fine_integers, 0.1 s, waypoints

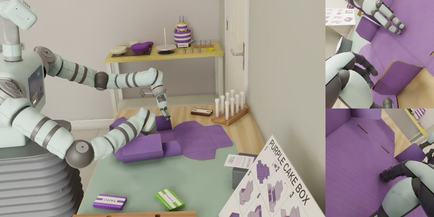R 517 -32 813, 1 2 -100, 16 99 2, 81, tips 14 -8 102, 18 89 104, 4 90 105. L 602 129 854, 24 2 -97, -13 99 -1, 29, tips 13 -11 91, 13 -68 92, 5 -37 62. Base. Camera 552 -1316 1533, 2 92 -40, 100 -6 -8
51666,-3220,81291,2554,31199,345,8060,1357,-752,10238,1776,8907,10424,354,8966,10481,60231,12945,85394,-1914,28968,15,2898,1267,-1078,9069,1319,-6815,9191,501,-3658,6222,0,0,0

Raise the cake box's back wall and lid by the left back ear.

51576,-3289,80125,2474,31337,-54,8060,1231,-549,10262,1769,8911,10449,432,8758,10725,60383,12938,85243,-1942,28986,26,3004,1229,-1023,9062,1288,-6764,9270,501,-3691,6128,2,12,3
